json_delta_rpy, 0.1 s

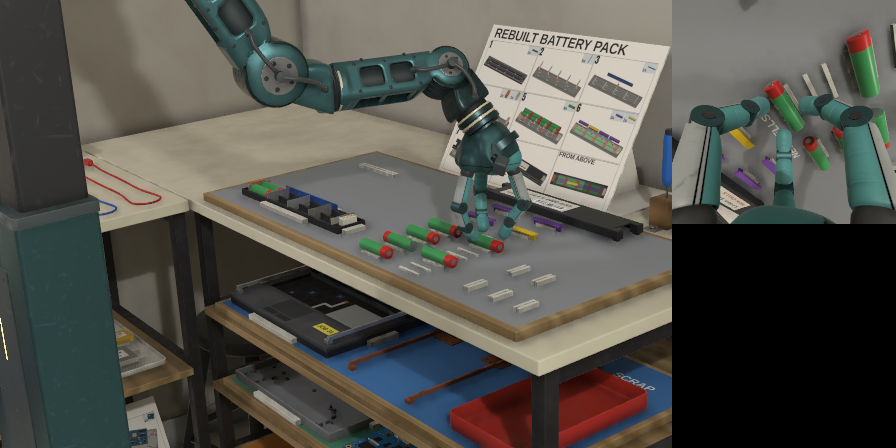R 514 -174 46, -4 0 -100, -48 87 2, 36, tips 0 -26 152, 23 13 153, -24 14 153. Base. Camera -549 -1343 594, 53 79 -32, 81 -58 -6

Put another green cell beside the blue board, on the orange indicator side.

{"arm": {"position": {"x": 0.0, "y": -0.4, "z": -3.9}}}
